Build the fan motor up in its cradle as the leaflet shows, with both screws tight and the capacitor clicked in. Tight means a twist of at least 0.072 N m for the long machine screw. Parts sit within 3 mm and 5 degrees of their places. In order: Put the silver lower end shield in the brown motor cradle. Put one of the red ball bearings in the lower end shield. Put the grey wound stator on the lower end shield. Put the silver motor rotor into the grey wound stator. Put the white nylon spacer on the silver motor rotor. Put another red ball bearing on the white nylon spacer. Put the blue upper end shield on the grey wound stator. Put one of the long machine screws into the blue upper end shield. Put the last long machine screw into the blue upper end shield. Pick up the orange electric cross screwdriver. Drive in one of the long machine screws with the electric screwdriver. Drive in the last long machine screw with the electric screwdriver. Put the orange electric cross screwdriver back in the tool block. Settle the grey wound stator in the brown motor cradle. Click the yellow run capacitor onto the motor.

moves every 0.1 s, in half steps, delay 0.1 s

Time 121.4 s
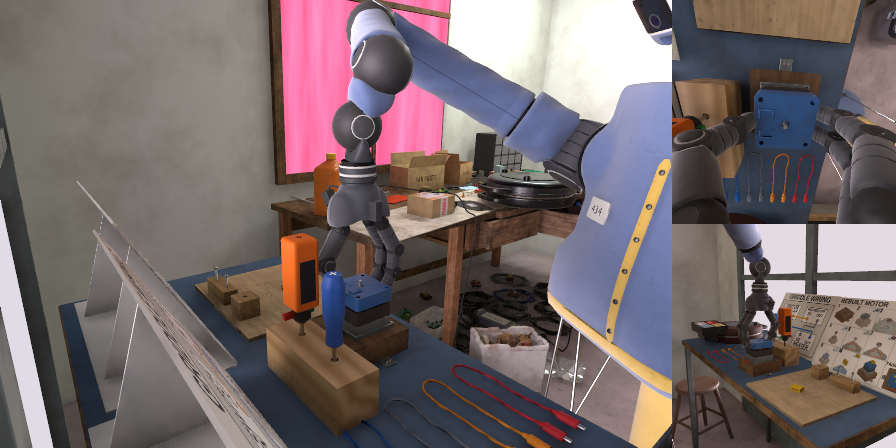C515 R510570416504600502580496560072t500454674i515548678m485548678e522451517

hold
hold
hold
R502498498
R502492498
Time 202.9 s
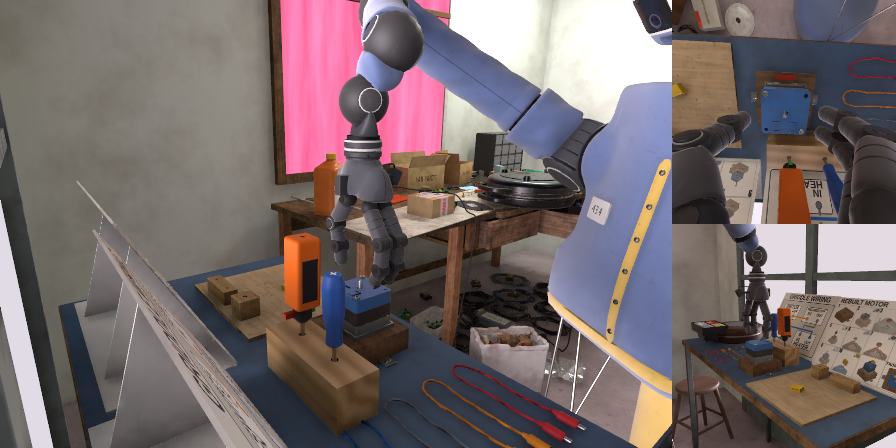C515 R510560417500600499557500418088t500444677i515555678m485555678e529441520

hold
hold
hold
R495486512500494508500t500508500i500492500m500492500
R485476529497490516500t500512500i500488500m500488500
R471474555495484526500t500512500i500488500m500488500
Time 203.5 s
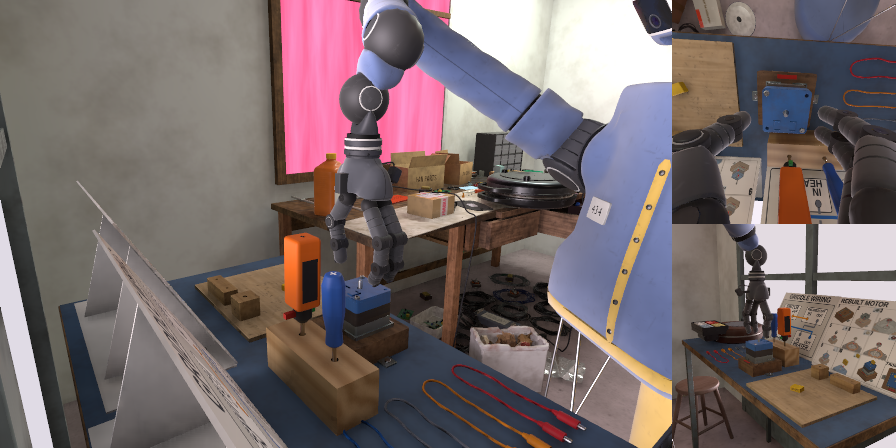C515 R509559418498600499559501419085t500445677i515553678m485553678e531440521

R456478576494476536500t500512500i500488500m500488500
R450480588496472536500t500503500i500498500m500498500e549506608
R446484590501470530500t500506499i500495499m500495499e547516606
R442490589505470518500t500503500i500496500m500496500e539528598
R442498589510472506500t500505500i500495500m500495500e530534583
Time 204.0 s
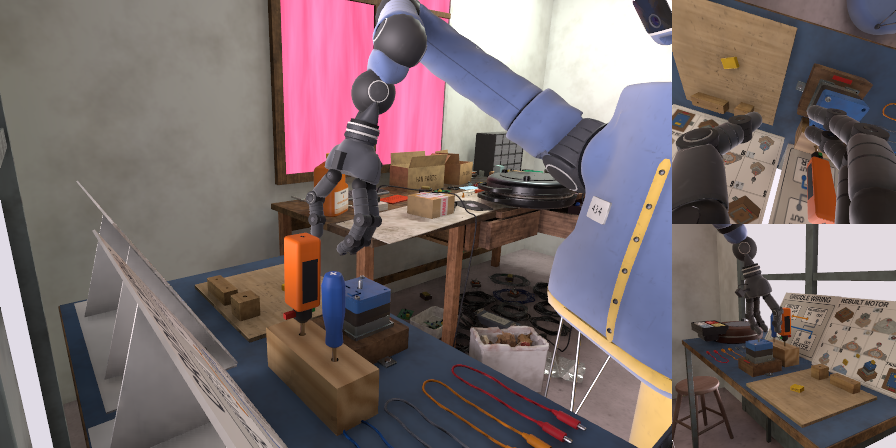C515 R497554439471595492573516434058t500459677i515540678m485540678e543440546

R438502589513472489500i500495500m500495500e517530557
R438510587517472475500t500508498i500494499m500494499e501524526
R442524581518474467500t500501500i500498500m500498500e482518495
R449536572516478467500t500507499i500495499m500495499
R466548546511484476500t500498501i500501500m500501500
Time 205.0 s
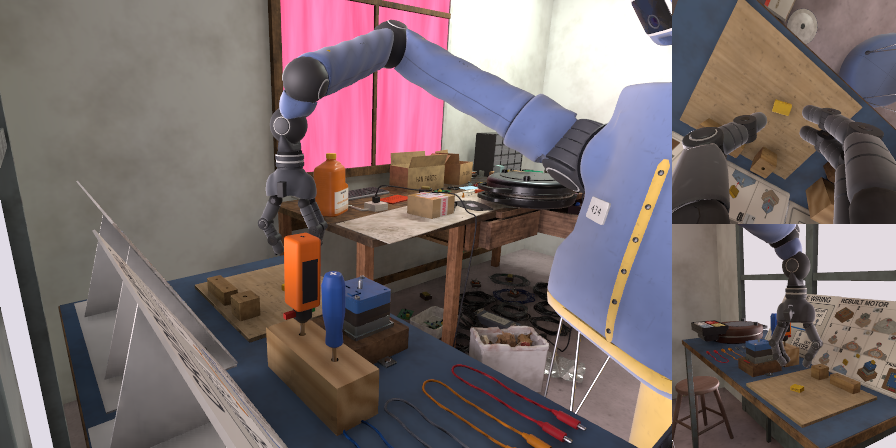C515 R476573471500600500594500466045t500465677i515533678m485533678e538454555

R502542498
R502528500
R504512500
hold
hold
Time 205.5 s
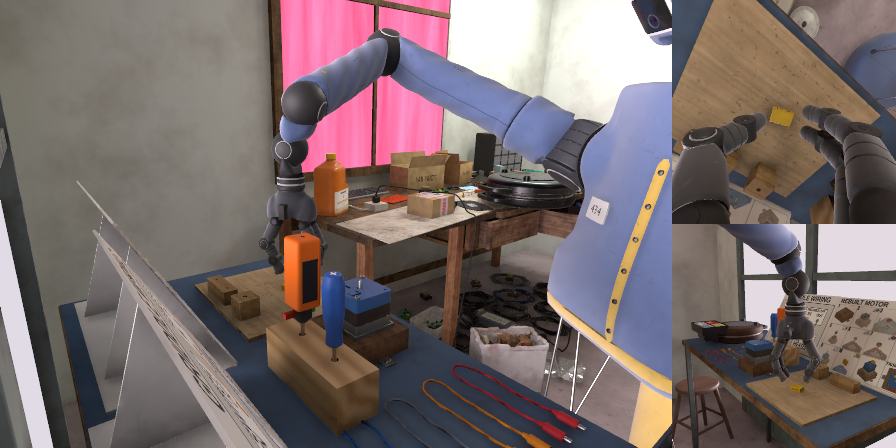C515 R476583471500600500594500465045t500465677i515533678m485533678e535459555

hold
hold
R500510500500498500500
R498522504
R498524504
R500520500
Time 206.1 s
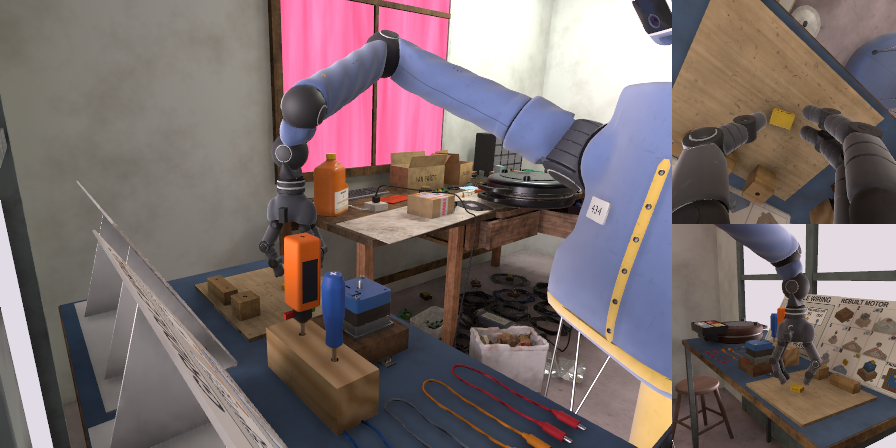C515 R476585471500600500594500466045t500465677i515533678m485533678e534461555

R502520498
R502516496
R502508498
hold
hold
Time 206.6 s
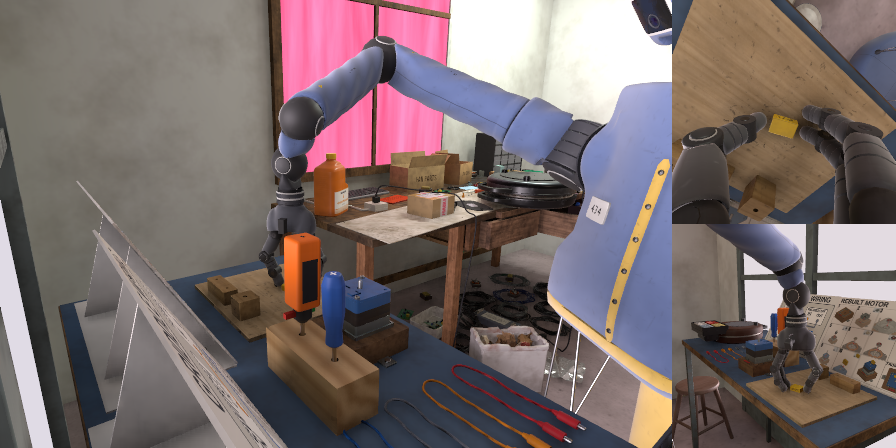C515 R475591472500600500594500466045t500465677i515533678m485533678e532464555

Rt500505500i500495500m500496501
R502498498
Rt500505500i500495500m500496500
Rt500505500i500494500m500494500
Rt500505500i500495500
R502498498t500505500i500495500
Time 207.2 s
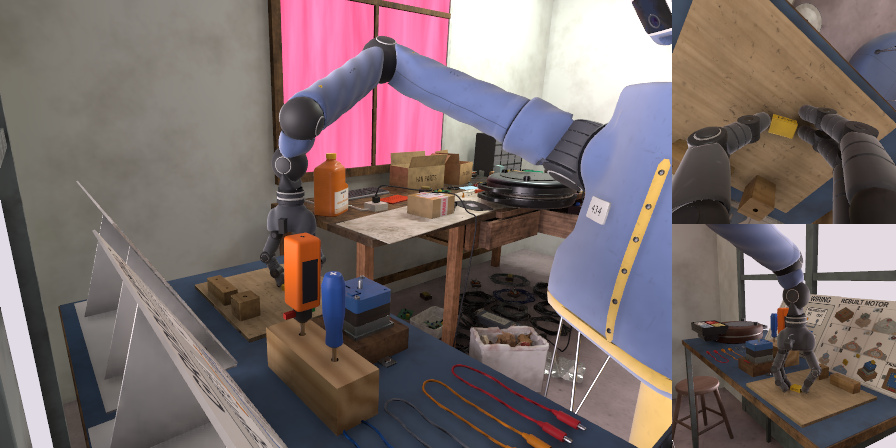C515 R476591472500600500594500466035t500471677i515528678m485530678e532464555

Rt500505500i500495500m500494500
Rt500500499i500495500m500499500
Rt500499500i500495500
Ri500495500m500499499
Ri500495500
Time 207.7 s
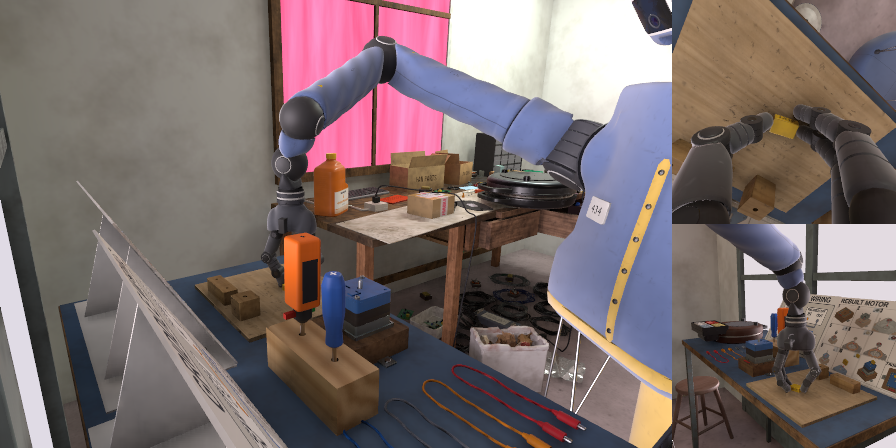C515 R476591472500600500594500466028t500474677i515521678m485528679e532464555

Ri500495500
Ri500494500
Ri500494500
Ri500494500
Ri500494500m500499500
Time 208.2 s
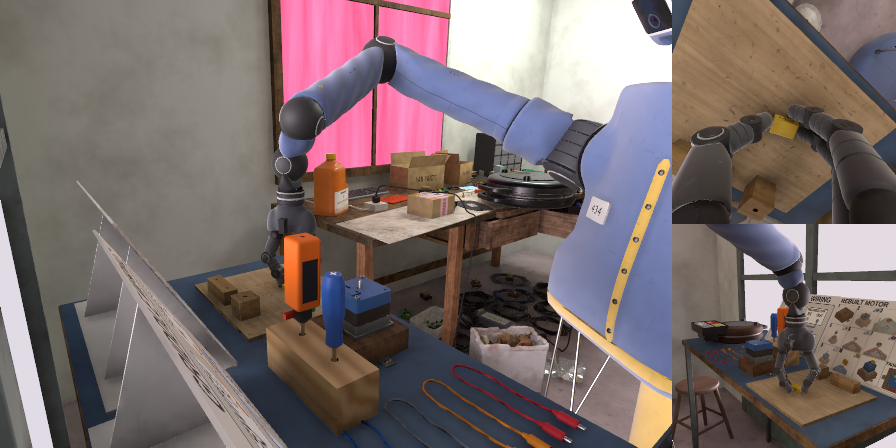C515 R476591472500600500594500466025t500473677i515513678m485529678e532464555

Rt500504499i500499499m500498499
Rt500507498i500497498m500495499
Rt500511497i500496497m500492498
Rt500509497m500491498
Rt500508497i500496498m500490497
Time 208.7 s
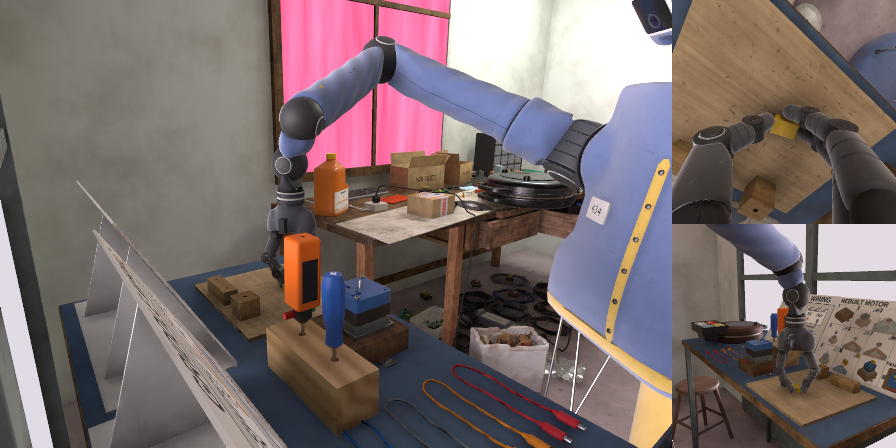C515 R476591472500600500594500466019t500476676i515507677m485529678e532464555

Rm500489497
Ri500498500
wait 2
R502490498
R502482498
R502474498e506486498
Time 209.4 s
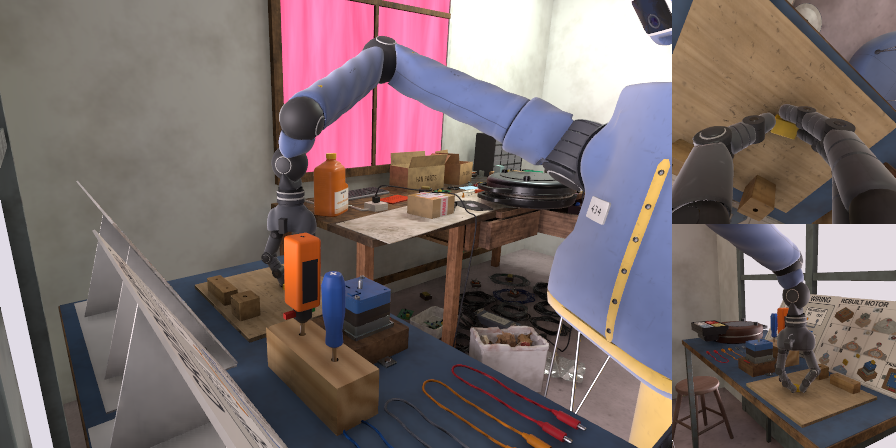C515 R476590472500600500594500466016t500477676i515503675m485529678e532463555

R502470498
R502468498
R502472498
R502482498
hold
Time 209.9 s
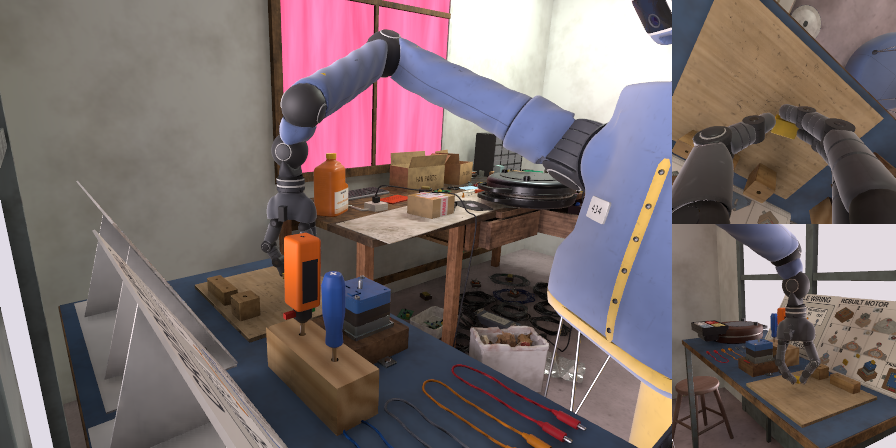C515 R476583472500600500594500466016t500477676i515503675m485529678e535459555

hold
hold
hold
R502496500498514502500
R504494502494528502500
R506492504490540504500
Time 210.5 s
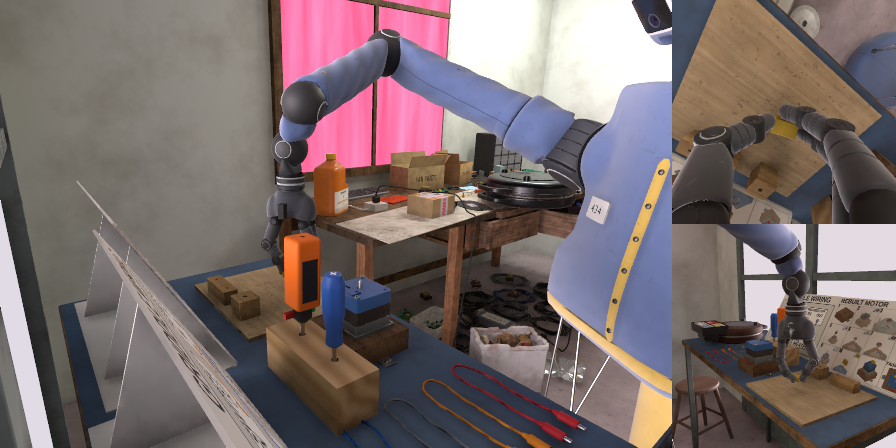C515 R476583472499600499593500462016t500477676i515503675m485529678e535460556

R508492504486548503500e522526547
R508494504486550501500e524526549
R506492502486550501500e522530547
R506492502484552499500e522534547
R506492502484552497500e524534549
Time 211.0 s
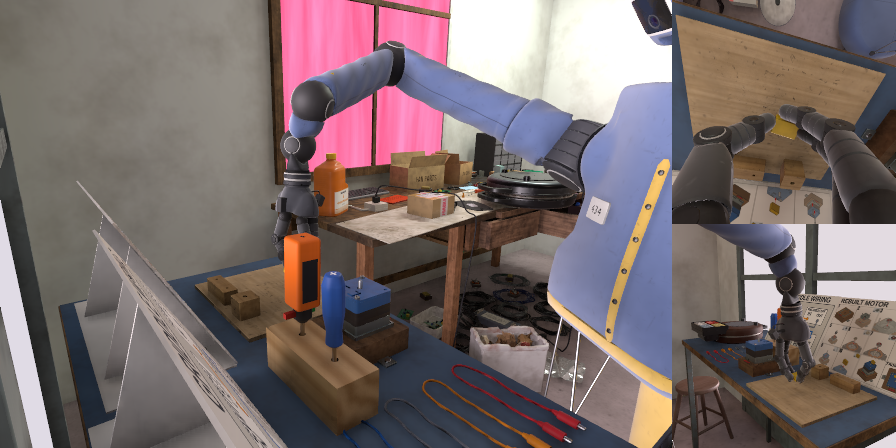C515 R477582473495599489568496427016t500477676i515503675m485529678e541465568

R508494504484550497500e524534547
R508494504482550497500e528534547
R506494504482550495500
R506494504482550493500
R506492502482548493500
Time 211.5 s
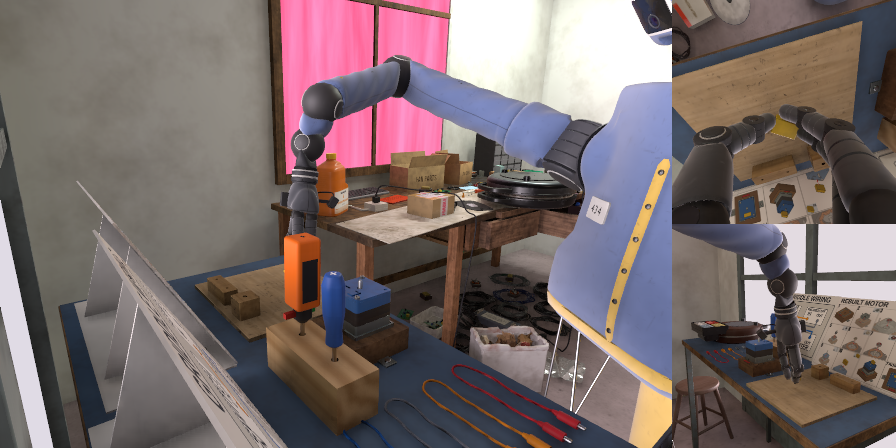C515 R478580474490597478526481405016t500477676i515503675m485529678e548473580

R508492502480548491500
R508494504480548491500e530534539
R506494504480548489500e532530540
R508494504478546489500
R506494504476546489500
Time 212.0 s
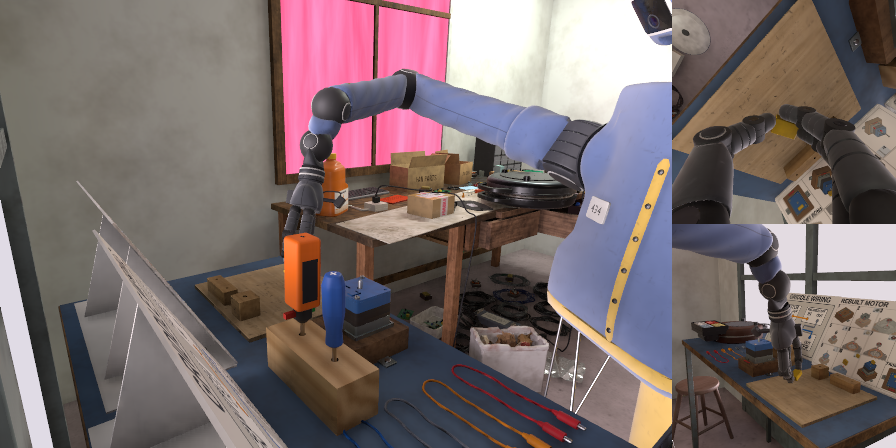C515 R479579475485593467479464409016t500477676i515503675m485529678e555482590

R506496506475546487500
R508496504471544487500e548546546
R510498504469540489500
R510500506466538490500
R508502506463536488500
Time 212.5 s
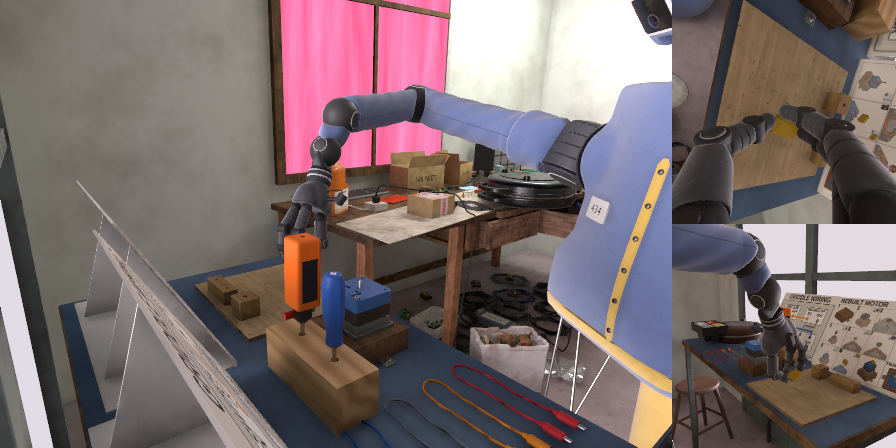C515 R480579477479585452440450437016t500477676i515503675m485529678e567493601

R510504506459532488500
R510506506456530490500
R510506508454528490500
R510506506453526488500
R508508506453524486500t500506499m500488497
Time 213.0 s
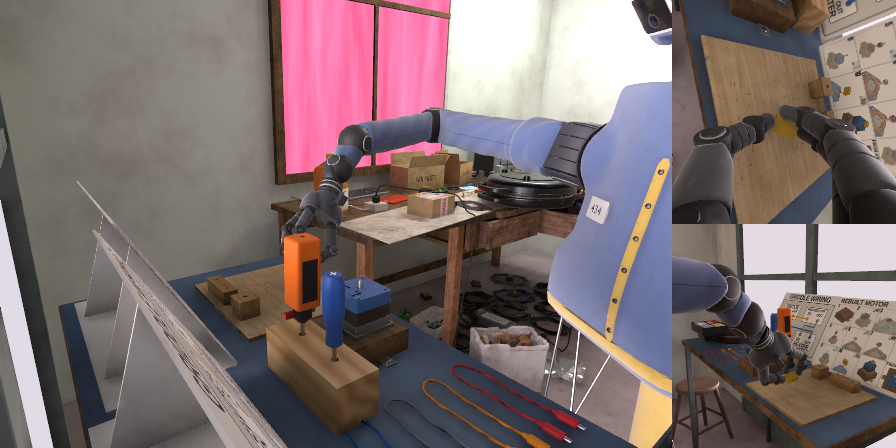C515 R482580478469566432421443480016t500477676i515503675m485529678e585510613

R508508506453520484500
R508508508453518484500
R510508506451516484500t500508498m500488497e545530516
R510510506451514482500e533526512
R508514506455512484500e520522507
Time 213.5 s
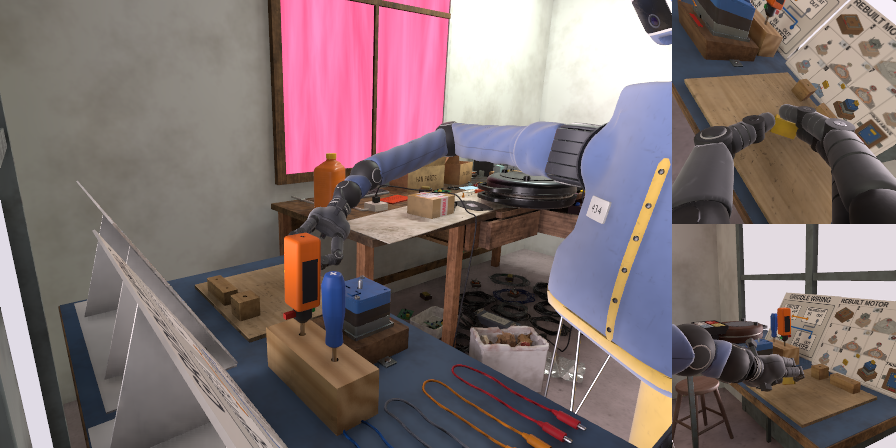C515 R483581480463542417413454516016t500477677i515503675m485528678e600521619

R506520504461508486500
R506524502474504491500
R504524498488502497500
R502514496
hold
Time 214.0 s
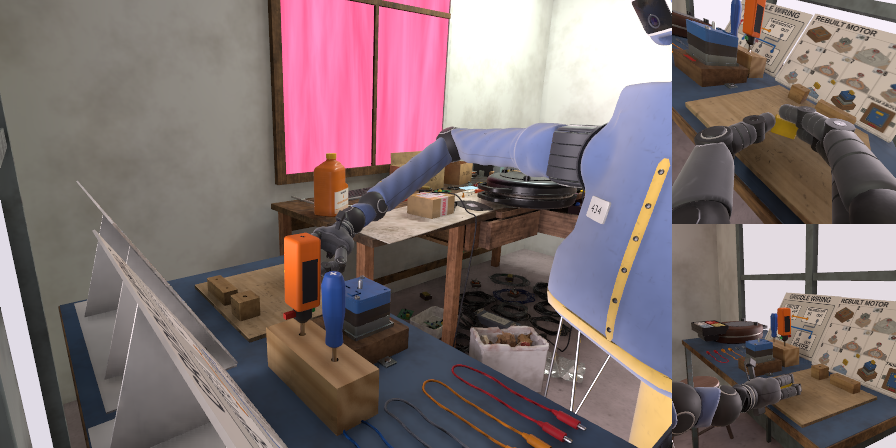C515 R485587481459518410410475536016t500477677i515503675m485528678e601525619

hold
hold
hold
R502504498
R502510498
R502512498
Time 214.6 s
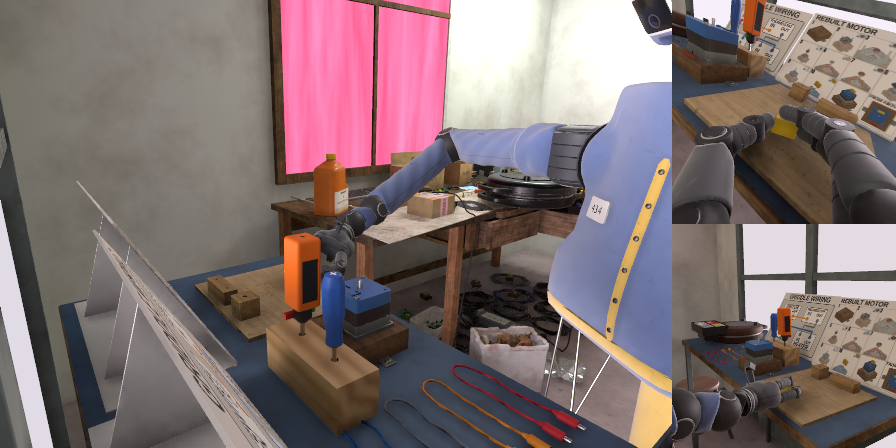C515 R485588481459517410410474536016t500477677i515503675m485528678e601526619

R502508498
hold
hold
hold
Rt500504499m500493499
Rt500501500m500499500
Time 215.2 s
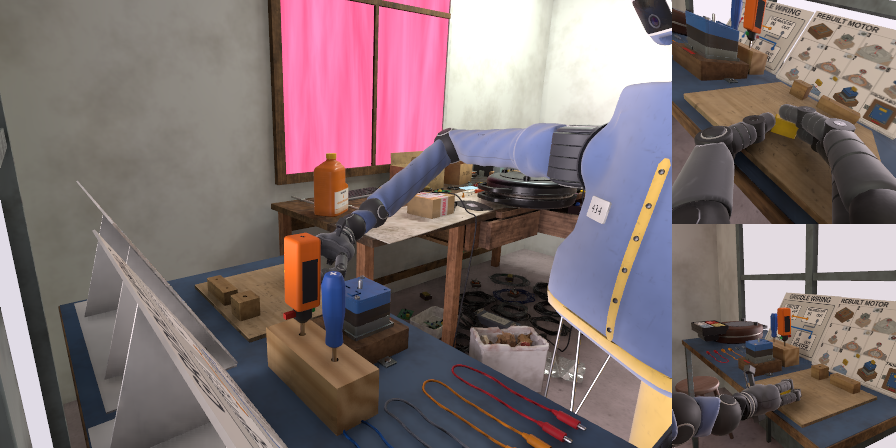C515 R485590481459517410410474536016t500477677i515503675m485528678e600526619

Rt500498500i500502500m500501500
Rt500497500i500503500m500503500
Rt500496499i500505500m500504499
Rt500493499i500514501m500508499
Rt500489500i500526502m500512500
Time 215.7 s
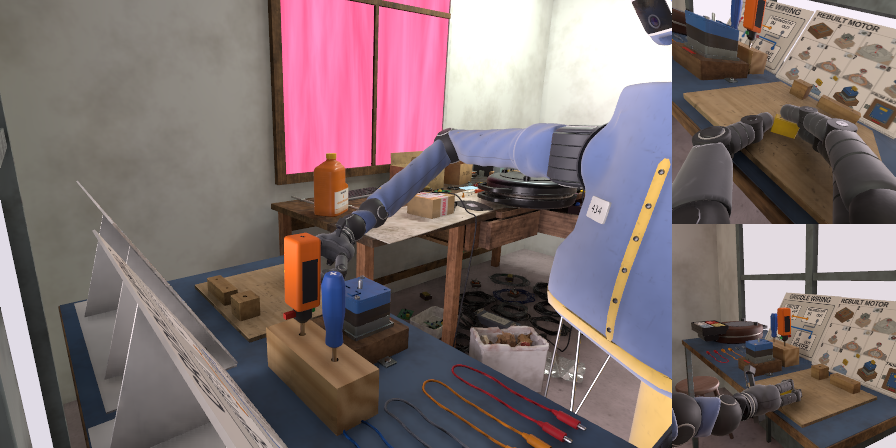C515 R485590481459517410410474536021t500474677i515505675m485531679e600526619

Rt500492500m500507500
Ri500518502m500501500
Ri500509501m500496500
Rm500495500
hold
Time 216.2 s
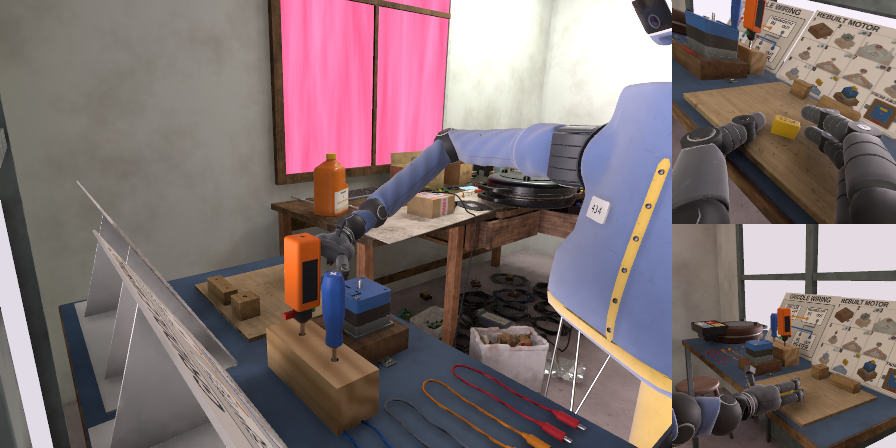C515 R485590481459517410410474536049t500464677i515532678m485540678e600526619

hold
Ri500501500
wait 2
R502492498
R502484498
R502474500
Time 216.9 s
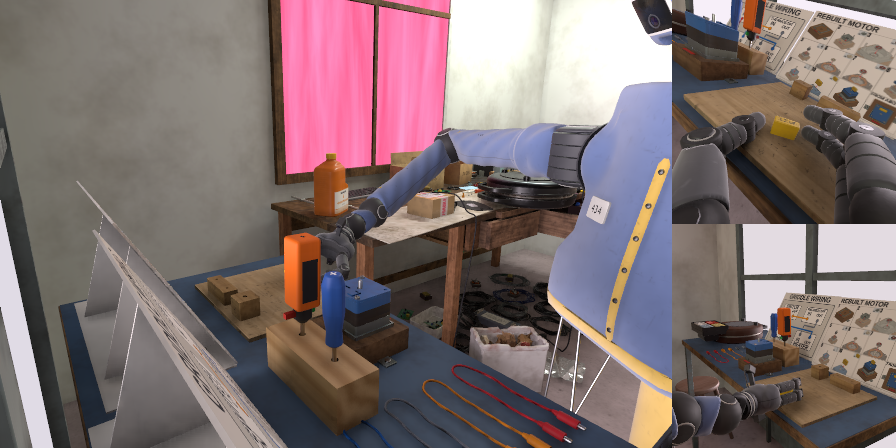C515 R485589481459517410410474536049t500464677i515535678m485536678e600526619

R502462500
R502458498
R502464496
R502476496
R500486498
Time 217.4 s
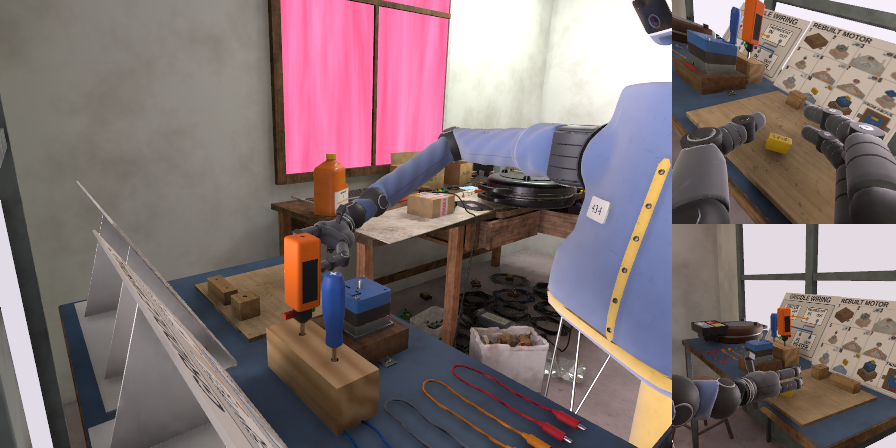C515 R485582481459517410410474536049t500464677i515535678m485536678e603525620

hold
hold
hold
hold
R502494498520500509500t500508500i500492500m500492500
R502490496539498520500t500502500i500499500m500499500
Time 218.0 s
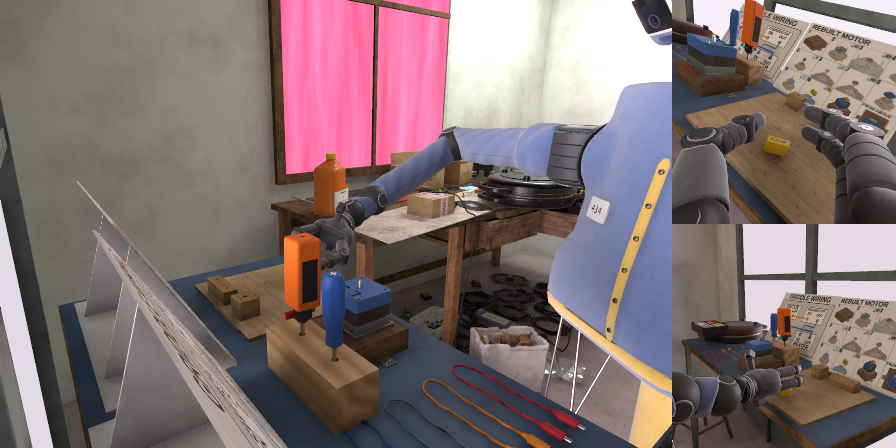C515 R485581481459519411410473536049t500464677i515535678m485535678e603525620

R502484494559492529500t500509498i500493499m500493499
R500484494573488533500t500505500i500495500m500495500
R500482494581482534500e451450482
R500482492585478532500t500503501i500496500m500496500
R498480494595470532500t500502500i500499500m500499500
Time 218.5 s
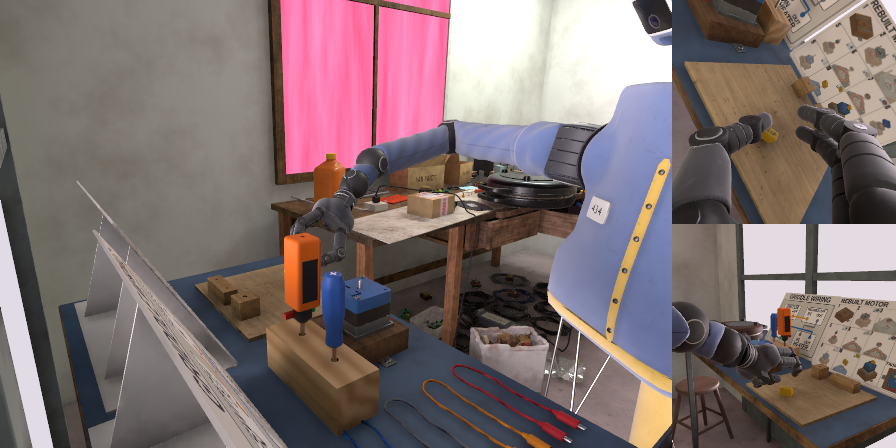C515 R484579480457550424419441507032t500473676i515527678m485528678e600519619

R498478492595466526500t500510497i500492498m500492498
R500484490583466518500t500501500i500498500m500497500
R500486492573466513500t500505499i500496499m500496499
R500488492570464509500t500496502i500502501m500501501
R498488492570456505500t500497501e392402403
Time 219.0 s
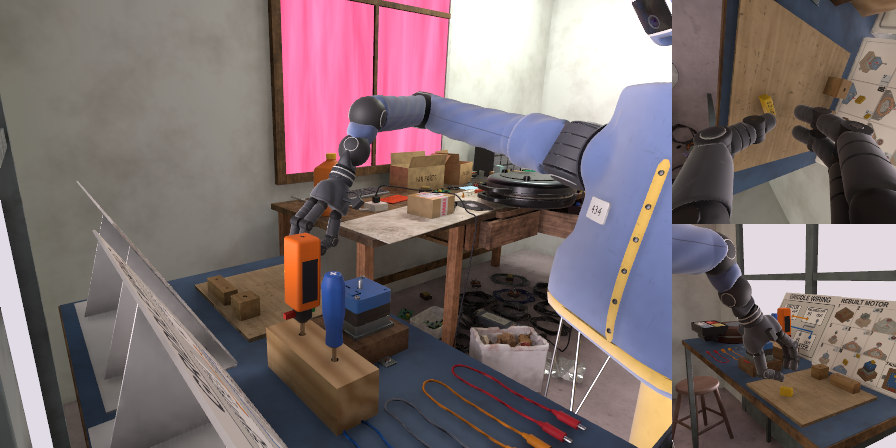C515 R484576481459584464443446438022t500478676i515522677m485522677e571497604

R498490490568448501500e404406401
R500494490562438499500e422424408
R500498492554432495500e441444425
R500498496544426492500e462464448
R500500496537422490500
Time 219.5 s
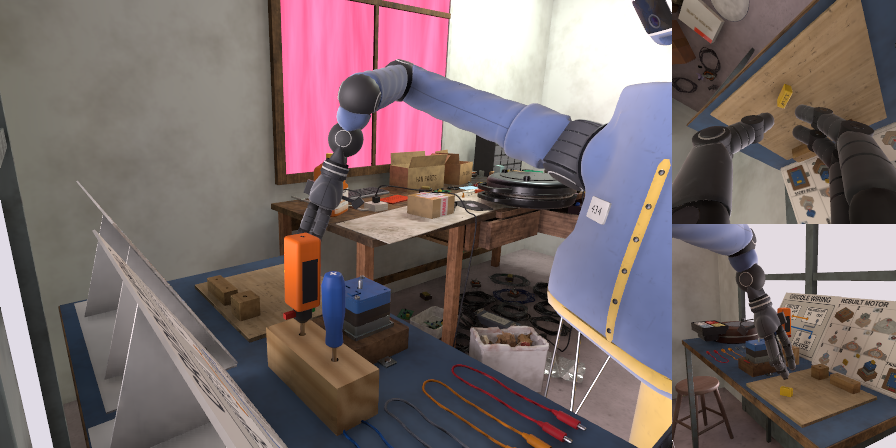C515 R483575480467594496490492401025t500475677i515523678m485523678e549475581

R500500498531420489500
R500502496527420489500e491486484
R500502496525420489500e495472480
R500500496523420489500e499460474
R498500498521418487500e501452472
